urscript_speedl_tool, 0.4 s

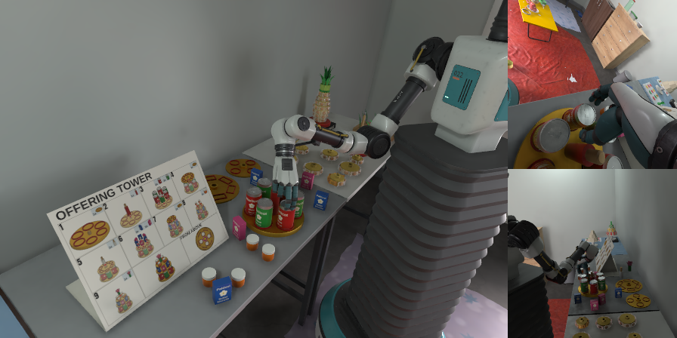R 145 602 851, -1 100 0, 6 0 -100, 61, tips 15 9 124, 24 85 125, 6 85 125, -9 40 64, -21 39 59. Base. Camera 721, 3 50 86, 100 -6 0

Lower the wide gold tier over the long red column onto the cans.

speedl(in_tool([-0.033, -0.154, -0.106, 0.00, 0.02, 0.53]), a=5)
rq_move(91)
set_thumb([0.000, 0.000, 0.000])
set_index([0.000, 0.000, 0.000])
set_middle([0.000, 0.000, 0.000])
set_ring([0.000, 0.000, 0.004])
set_little([0.000, 0.000, 0.000])
set_base([0.000, 0.000, 0.000])
